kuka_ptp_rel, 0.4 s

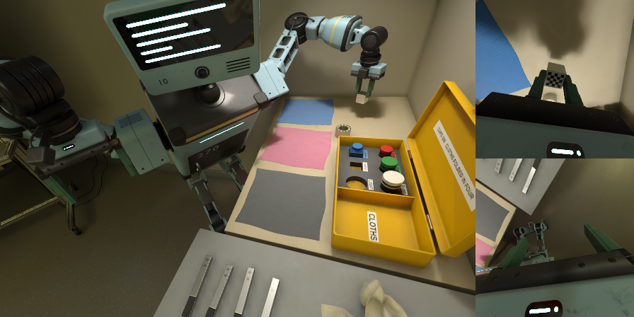R joints 37 130 32 108 139 -102 35, 359 -345 1111, 0 0 -100, 0 -100 0, 110. L joints 78 130 -51 107 117 -81 85, 259 627 919, 0 0 -100, 98 17 0, 34. Torso joints 270. Base. Camera 808 -224 1397, -72 30 -63, 50 85 -16

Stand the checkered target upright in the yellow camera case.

L: PTP_REL {A1 -4.36, A2 -5.01, A3 11.29, A4 6.18, A5 -0.84, A6 -2.21, A7 0.02}
L: GRIP(0.2)
